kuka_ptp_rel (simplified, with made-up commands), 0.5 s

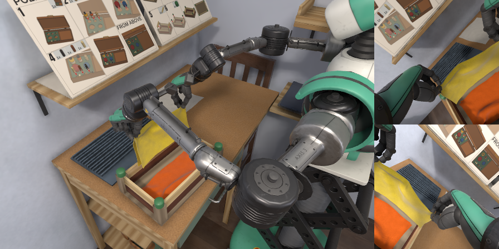R joints 94 -13 -83 70 51 -90 77, 481 215 1051, -1 -1 -100, 100 7 -1, 0, tips 18 38 123, 23 51 124, 7 45 125, -10 43 56, -22 42 51. L joints 82 86 -70 100 90 -62 1, 500 429 1054, -1 0 -100, -98 22 1, 0, tips 20 -47 122, 23 -61 124, 5 -45 123, -10 -43 56, -22 -41 51. Torso joints 286. Base. Camera 35 800 1585, 44 -62 -65, -81 -58 0

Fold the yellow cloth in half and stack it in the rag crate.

R: PTP_REL {A1 -4.95, A2 -2.46, A3 -3.62, A4 -4.60, A5 -3.77, A6 4.78, A7 0.69}
L: PTP_REL {A1 -5.17, A2 -0.48, A3 -2.82, A4 -2.46, A5 -0.48, A6 8.15, A7 -2.54}
